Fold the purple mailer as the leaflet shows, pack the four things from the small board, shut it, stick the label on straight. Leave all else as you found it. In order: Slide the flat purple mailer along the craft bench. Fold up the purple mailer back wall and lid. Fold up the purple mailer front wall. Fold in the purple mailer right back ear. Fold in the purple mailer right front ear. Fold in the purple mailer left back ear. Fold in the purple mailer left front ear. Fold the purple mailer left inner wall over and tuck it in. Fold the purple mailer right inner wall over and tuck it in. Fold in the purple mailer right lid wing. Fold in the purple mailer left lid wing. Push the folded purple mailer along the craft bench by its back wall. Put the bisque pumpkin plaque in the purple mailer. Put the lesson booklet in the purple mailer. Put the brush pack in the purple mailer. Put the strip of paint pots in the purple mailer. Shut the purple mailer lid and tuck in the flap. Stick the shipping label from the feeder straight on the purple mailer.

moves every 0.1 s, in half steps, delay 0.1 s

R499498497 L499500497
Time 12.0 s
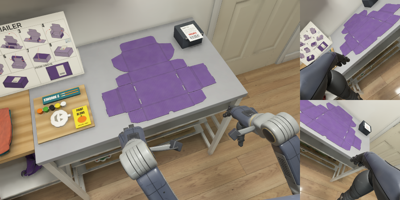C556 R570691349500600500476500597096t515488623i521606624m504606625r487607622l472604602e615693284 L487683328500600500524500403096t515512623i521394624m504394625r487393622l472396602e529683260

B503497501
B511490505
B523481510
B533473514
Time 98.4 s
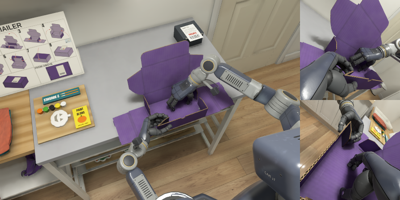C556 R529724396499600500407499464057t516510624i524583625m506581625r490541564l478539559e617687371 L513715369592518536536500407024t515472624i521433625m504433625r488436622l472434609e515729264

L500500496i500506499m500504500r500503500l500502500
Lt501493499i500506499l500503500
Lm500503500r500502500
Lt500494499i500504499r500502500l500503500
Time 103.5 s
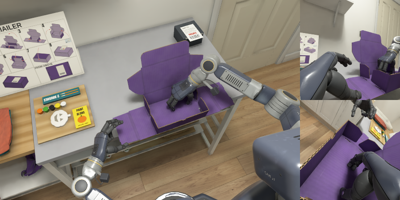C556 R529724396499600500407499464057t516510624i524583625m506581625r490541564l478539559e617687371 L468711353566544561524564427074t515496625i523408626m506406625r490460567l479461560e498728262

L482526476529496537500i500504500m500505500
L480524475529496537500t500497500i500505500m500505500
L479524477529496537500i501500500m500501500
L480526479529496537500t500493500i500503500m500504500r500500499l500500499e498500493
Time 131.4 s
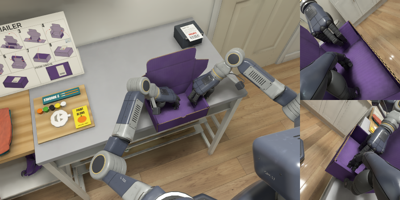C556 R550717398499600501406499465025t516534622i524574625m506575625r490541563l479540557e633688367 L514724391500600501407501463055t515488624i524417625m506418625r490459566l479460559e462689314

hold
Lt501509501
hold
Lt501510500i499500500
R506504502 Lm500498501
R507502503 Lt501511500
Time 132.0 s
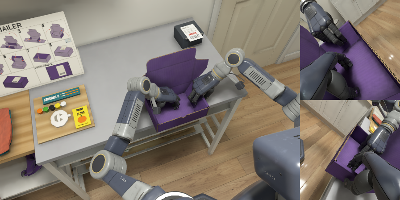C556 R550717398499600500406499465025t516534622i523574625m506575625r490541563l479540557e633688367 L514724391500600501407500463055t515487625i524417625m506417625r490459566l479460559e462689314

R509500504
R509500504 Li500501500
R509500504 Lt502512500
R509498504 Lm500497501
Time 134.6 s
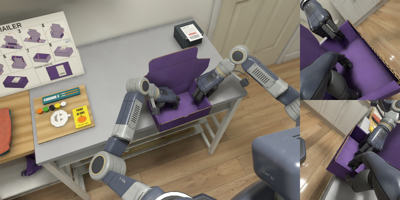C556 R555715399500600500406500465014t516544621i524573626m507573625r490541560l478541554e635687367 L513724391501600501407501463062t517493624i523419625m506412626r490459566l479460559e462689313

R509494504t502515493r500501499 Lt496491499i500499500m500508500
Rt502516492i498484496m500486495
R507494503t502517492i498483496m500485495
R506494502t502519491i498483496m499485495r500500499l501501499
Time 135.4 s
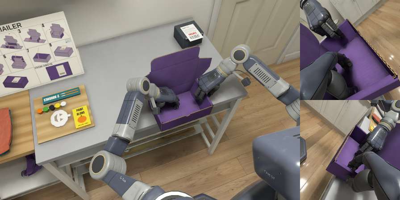C556 R556715400500600500406500465012t516543621i523571626m506571625r490542558l479541552e636687367 L513724391500600501407500463050t512484624i524415625m506423625r490459566l479460559e462689313

Rt504526486i498481494m499483493 Lt502502501m500495501
Rt504527485i498480494m499483493 Lt503503501i500504500m500494501
Rt504527484m499483493 Lt503504501m500494501
Rt504528483i498481494m500484493r499500499 Lt503505501m500493501
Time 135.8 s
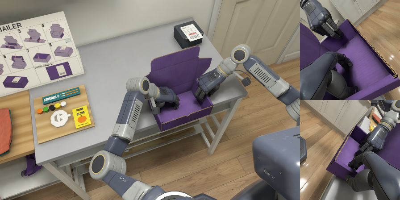C556 R556715400500600500406500465009t516545621i523569625m506569625r490543557l479541552e636687367 L513724391500600501407501463051t513484624i524415626m507421625r490459566l479460559e462689313

Lt504506501i499504500
Lt504506501m499493501
R498492499t504527483m499485494l500500499 Lt505507501m499493501
R500492500 Lt505507501
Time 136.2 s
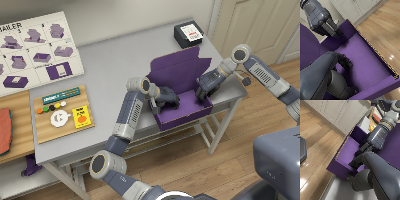C556 R557715400500600500406500465003t516547620i523565625m507566624r489543556l478541551e636687367 L514724391500600501407501463053t513485624i524416625m506418625r490459566l479460559e462689314

R502492501 Lt506508501m500494501
Lt506509500
R504494501
R504492501 Lt507510500
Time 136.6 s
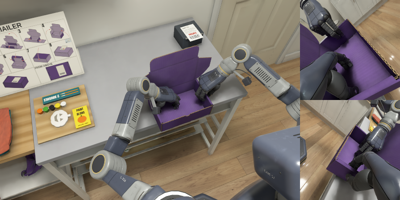C556 R557714400500600500406500465003t516548620i523566625m507566624r489543556l478541551e636687367 L514724391501600501407501464054t513486625i524417625m506417625r490459566l479460559e462689314

Ri499482494 Lt505509500
hold
Li499504501
Lt502504501m501496502
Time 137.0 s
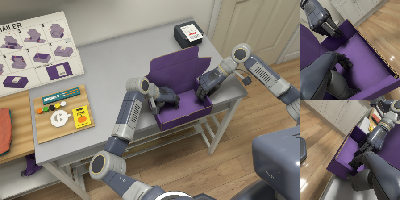C556 R557714400500600500406500465003t516548620i524566625m507566624r489543556l478541551e636687367 L513724391502600501407502464061t517492624i524416625m506416625r490459566l479460559e462689313

Lt501502501i499504501
hold
Lt500501500
Li499504500
R502498501t503521488i497484495m499486495r500501499 Lt499500499m501497501
R500506500t502515493i498488497m499490497 Li499505499
R496514499t501511495i498491497m499493497 Lt498499499
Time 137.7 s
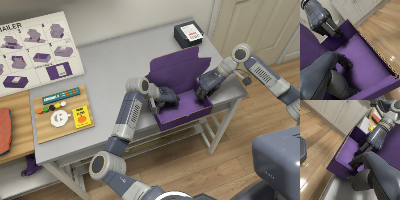C556 R557714400500600500406500465003t517548620i524566625m507566625r489543556l478541551e636687367 L513724391502600501407502463062t517493625i524416626m506415626r490459566l479460559e462689313

R494518498t500508497i499493498m499495498
R493526497t500507498i499495499m499496499 Lt498497500i500502500m501498501
R491532496t500505498i500496499m500497500 Lt498496500
R491536496t500504498i500495499m500497499e497508497 Lt497495500i500501500
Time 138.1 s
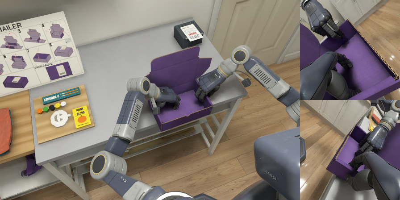C556 R556716400499600501406499465005t516545622i523565625m506565624r490543555l478541550e636688366 L514724391501600501407501463062t517494624i523419625m506416625r490459566l479460559e462689314

R491544496t500505498i500497499 Lt497494500
R491544496t500506498 Lt497493500i500501500
R495544496 Li500501500
R497542497t500508497m500501500r500500502 Lt498494500i501500500m501500501
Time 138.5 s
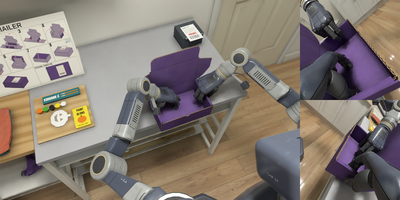C556 R555718400497600503406499465007t516539623i523561624m506562623r490543554l478541550e636689366 L514724390500600501407501463060t515492624i523418625m506415625r490459566l479460559e462689314

Rt500509497i500501500 Lt499494500
hold
Li501500500m501501501
Lt500495500m501502501
Li500499500
Lm501503501
Li500499501
Lm501504502
Lt501494501i500498501
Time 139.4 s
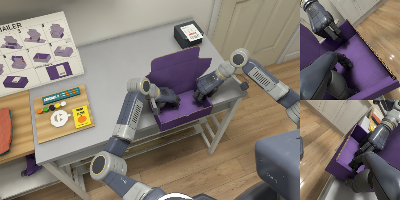C556 R554718400498600504406499465010t516537624i523562624m506563623r490543553l478541550e636689366 L514724390500600501407500463059t514490624i524418625m507414625r490459566l479460559e462689314

Rt500509497 Lt501495500m500505501
Lt501495500
Lm500506500
Rt500507498i500501501m500501501r500500503l500500501
R499538497t500497500i500506501m500505501r500498507l500500503 Li500498499m500506500
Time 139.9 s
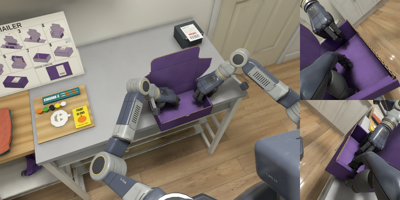C556 R554718399498600504406499465010t516537624i523562624m506563623r490543553l478541550e636689366 L514724390501600502407501463058t514489624i524417626m507414626r490459566l479460559e462689313

R499536497t500486501i500510501m500509502r500497511l501498507 Lt502496500m500507500
Rt500484501i500511501m500509502r500498511l501498505
Rt500486500m500506501r500499511l501499503 Li500501500
R506534502t500493500r500499512l501500502 Lm500508499
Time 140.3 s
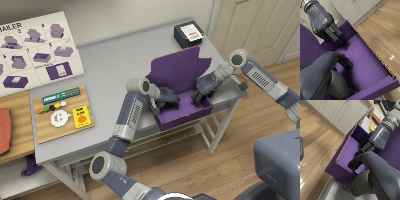C556 R553718399498600504406499465030t515526625i523571625m506572625r490541556l478540556e635689366 L514724390500600502407501463059t514489624i524415625m507415626r490459566l479460559e462689313

Rr500500513
Rr500500513
Rt500501500r499501513l500500502 Lt503497500
Rr499501513 Lm500497500
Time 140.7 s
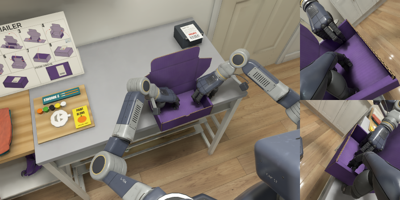C556 R554718399497600504406499465040t515519625i523574626m506574625r491539559l479539558e635689365 L513724390500600501407500463054t514489624i524416625m507422625r490459566l479460559e462689314

Rr499502514 Lm500495500
Rr500502514 Li500501501
Rr500503514 Lt504497501i500502501m500496501
Rr500504515 Lt504498501
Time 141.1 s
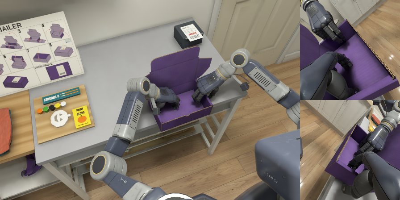C556 R554718399497600504406498465039t515519625i523574626m506574625r490539561l478539559e636689365 L513724390500600501407500463057t514489624i523416625m507418625r490459566l479460559e462689314

R500518500r499504515 Lm500499500
R500478500
R499440502r499504511 Lt505498500
R507414505r500501503e496446526 Lt504498500
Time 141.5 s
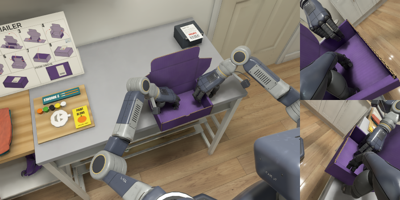C556 R555713399499600502406499465039t515519625i523574626m506574625r490542575l478539559e636688366 L513724391500600500407500464057t515489625i525416626m507416625r490459566l479460559e462689314

R519420507489506502500r500498494e507456516 Li499502500
R529444513477518510500r500498492e514482501 Lt503499500
R537466521468526516500r500499493
R544478524467526517500
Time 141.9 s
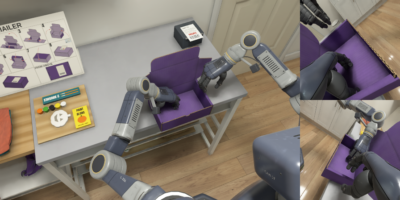C556 R559698402494599490404491474039t515519625i523574626m506574625r490541570l478539559e637680369 L513724391500600500407500464058t515489624i525416626m507416625r490459566l479460559e462689314

R549482523468526516500r500500498 Lt503499500i498502499
R551482524468528516500r500500498
R548482525467528517500 Li498502500
R549484523467526517500r500499499 Lm499500501
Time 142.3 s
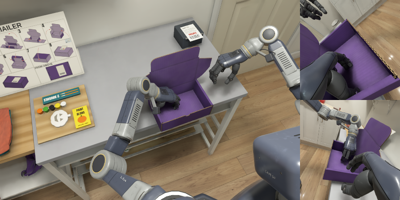C556 R570693406477592470403475498039t515519625i523574626m506574625r490541567l478539559e641683366 L514724391500600500407500464058t515490624i524417625m507417624r490459566l479460559e462689314

R538488517476520512500r500499499
R516494508488510504500
hold
Lt503498501m500499501
